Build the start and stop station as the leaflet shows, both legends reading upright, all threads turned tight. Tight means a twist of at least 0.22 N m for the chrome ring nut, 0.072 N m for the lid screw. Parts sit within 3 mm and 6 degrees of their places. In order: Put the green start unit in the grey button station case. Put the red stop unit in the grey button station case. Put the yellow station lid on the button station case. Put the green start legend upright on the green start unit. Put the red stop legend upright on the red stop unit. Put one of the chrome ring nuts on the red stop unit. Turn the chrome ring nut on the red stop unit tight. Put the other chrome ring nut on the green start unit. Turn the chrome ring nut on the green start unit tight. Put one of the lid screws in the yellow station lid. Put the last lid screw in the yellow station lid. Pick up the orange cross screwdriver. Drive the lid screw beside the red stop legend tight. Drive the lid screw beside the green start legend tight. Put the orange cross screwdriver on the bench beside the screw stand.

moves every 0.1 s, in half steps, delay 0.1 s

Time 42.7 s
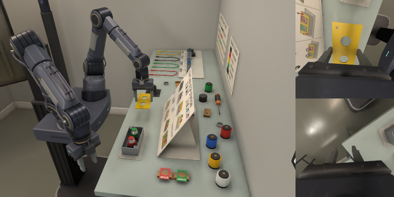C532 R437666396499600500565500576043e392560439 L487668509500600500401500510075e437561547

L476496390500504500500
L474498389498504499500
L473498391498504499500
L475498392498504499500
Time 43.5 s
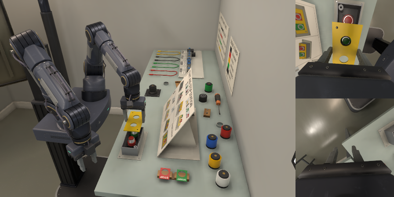C532 R437666396499600500565500576043e392560439 L476668464501600500401501515075e434574520

L490522456
L495522478
L497518492
hold
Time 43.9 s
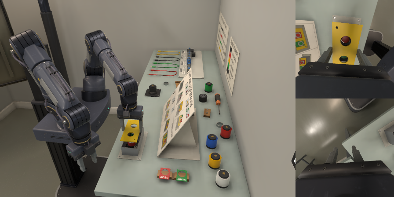C532 R437666396499600500565500576043e392560439 L474672453500600501401500516075e434581512

L498502504
hold
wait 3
L498496504
hold
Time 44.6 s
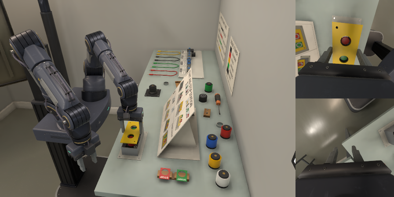C532 R437666396499600500565500576043e392560439 L474674453500600500401500516075e434581512

hold
hold
L500500504
L500502504497500501500
L500506504
